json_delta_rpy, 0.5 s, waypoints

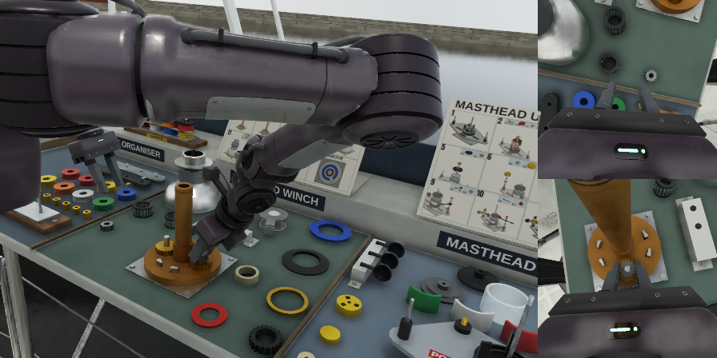R 433 -115 51, 7 56 -83, 99 -13 0, 28. L 496 211 84, 6 -41 -91, -99 -13 0, 41. Base. Camera -148 -561 501, 82 44 -37, 50 -86 8

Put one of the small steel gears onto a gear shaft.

{"right": {"position": {"x": -0.4, "y": 0.5, "z": -4.4}, "rotation": {"roll": -0.1, "pitch": 0.0, "yaw": 0.0}, "grip": 0.34}, "left": {"position": {"x": -12.8, "y": -11.2, "z": -8.9}, "rotation": {"roll": -2.1, "pitch": -0.5, "yaw": 0.0}}, "base": {"forward": -0.1, "left": 0.0, "turn_left": 0.0}}
